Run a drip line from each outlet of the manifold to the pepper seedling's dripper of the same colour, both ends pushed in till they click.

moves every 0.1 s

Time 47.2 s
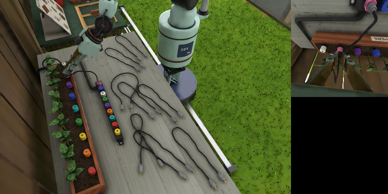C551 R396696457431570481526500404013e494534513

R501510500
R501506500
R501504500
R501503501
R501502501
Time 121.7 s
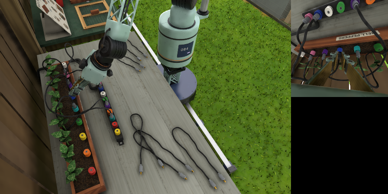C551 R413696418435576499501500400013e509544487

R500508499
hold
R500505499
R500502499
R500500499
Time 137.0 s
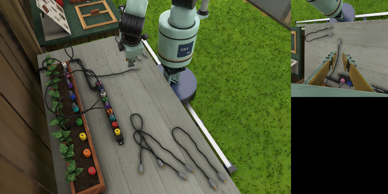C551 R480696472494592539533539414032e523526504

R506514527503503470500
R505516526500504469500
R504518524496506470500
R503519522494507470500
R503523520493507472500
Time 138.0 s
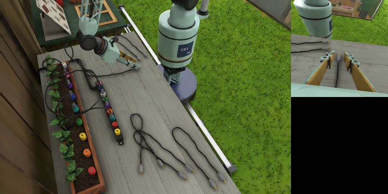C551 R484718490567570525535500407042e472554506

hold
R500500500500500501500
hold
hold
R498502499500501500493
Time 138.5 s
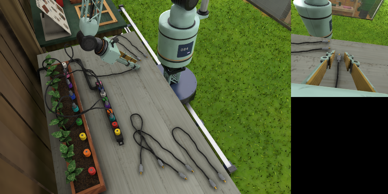C551 R484718490566571525535500406042e472555505

R496504499500502500500
R497507500
R501509500
R502510500
R502509501500500501500
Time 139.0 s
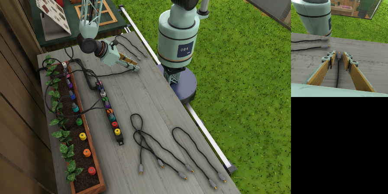C551 R484722490567570524534500406035e470558504

R501505501
R500502500
hold
R500500500500500500465
hold
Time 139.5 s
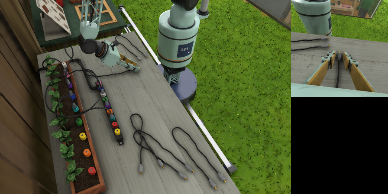C551 R484723490566571524534500406033e469558504

hold
hold
hold
hold
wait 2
R499487500499500502500
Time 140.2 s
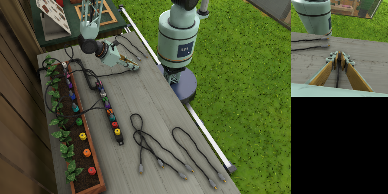C551 R484723490566571524534500406013e469558504

R497473500498500504500
R493463499498498510500
R489461496499495515500
R488462494502491520500
R487467492505489525500
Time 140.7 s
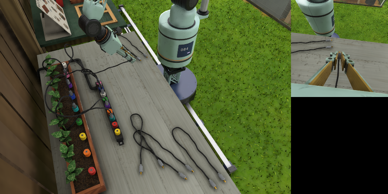C551 R480705489548584526539506408013e489537513

R485471492505489528500
R482473492504490529500
R477474492501491529500
R472475492499492530500
R466476493497494529500
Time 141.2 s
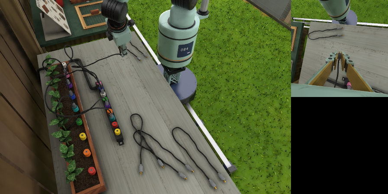C551 R468690485495594534543533416013e518521518

R461478491494495528500
R457481491492496526500
R455484492491497524500
R452487492490498521500
R450489493489499519500
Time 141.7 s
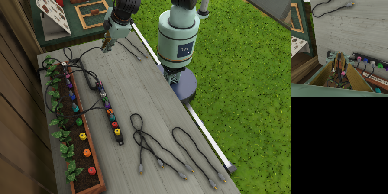C551 R444680482454587520531537412013e526515525

R450492494488500517500
R450494493487500514500
R450497493487500512500
R450500494487501511500
R451502494486500509500
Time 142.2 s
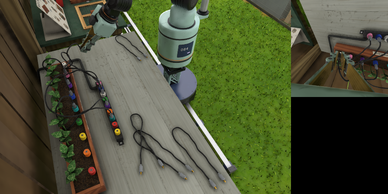C551 R417678479436577503522522405013e517517528

R454504495486500507500
R460507496487499505500
R464510496489499504500
R469513497491500503500
R474517497493500501500
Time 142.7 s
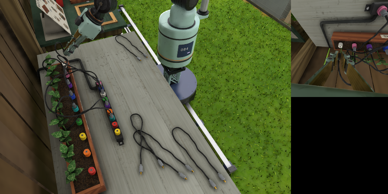C551 R396682477430571488521504402013e503522529

R480518497496500500500
R489514498
R496509499500500500500
R499505500
hold
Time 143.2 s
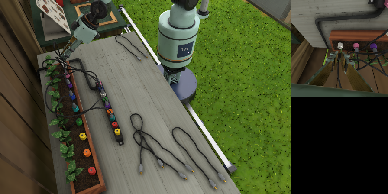C551 R390688476431570485521500402013e496527526

hold
hold
R499507500
R499513500
R499513500
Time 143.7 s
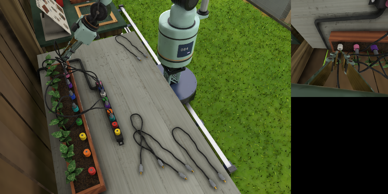C551 R390691476431571486521500402013e494528525

R500509500
R500508500
R500508500
R500507500
R500509500
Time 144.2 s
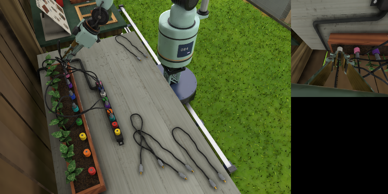C551 R390695476430570485521500402013e491531523

R500510500
R500511500
R500509500
hold
R500504500
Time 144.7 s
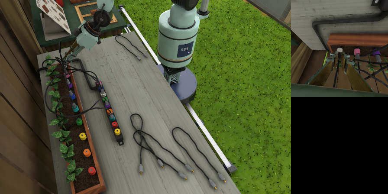C551 R390697476429569485520500402013e490532521

R500501500
R500499500
R500498500
hold
hold
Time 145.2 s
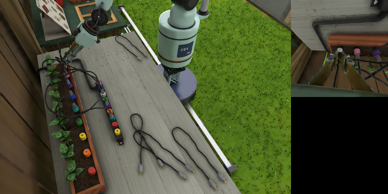C551 R390697476431571485521500402013e490532522

hold
R500500500
hold
hold
hold
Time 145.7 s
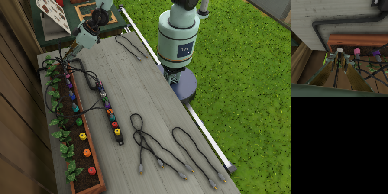C551 R390697476431571485521500402013e490532522

hold
R500500500499499501500
R500500500
hold
R500500500500500501513
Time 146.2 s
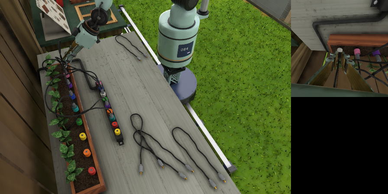C551 R390697476431571486520501402013e490531522

hold
hold
hold
R503498501
R512490503500500499500
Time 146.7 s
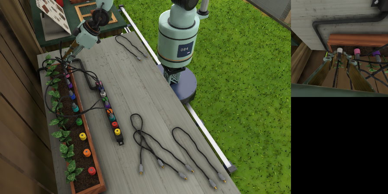C551 R390696476430570485521500402026e490531522

R522482505500499499500
R534475509500498500500
R542473512500497500500
R548472516500497499500
R551476518501497498500
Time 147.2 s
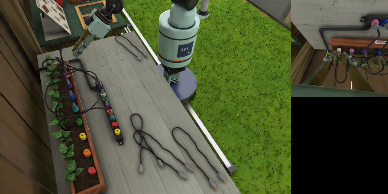C551 R410683482431570482525499403026e508519532

R553480520502497498500
R553484521502498498500
R549488521504500496500
R545492519506502494500
R537497516506503493500
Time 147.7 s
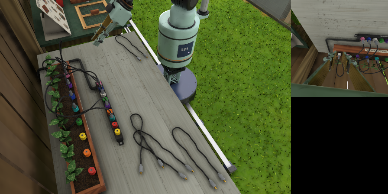C551 R437674492434573483528503404026e531507546

R530500513506504492500
R526502511505505491500
R525502511504506491500
R525503511504506491500
R525505511503505490500
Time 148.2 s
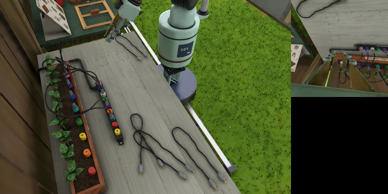C551 R453674499444582495519507402026e540504551

R523506511503506490500
R522507512503506489500
R522509510502506488500
R521508510502507487516
R520509509501508486500
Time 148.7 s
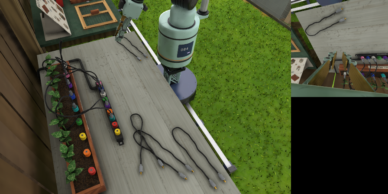C551 R465677505460592503510508401026e542503554

R518511509501509486500
R517511510500510485500
R517512508499510483500
R515512509497511482500
R513513508496512481500
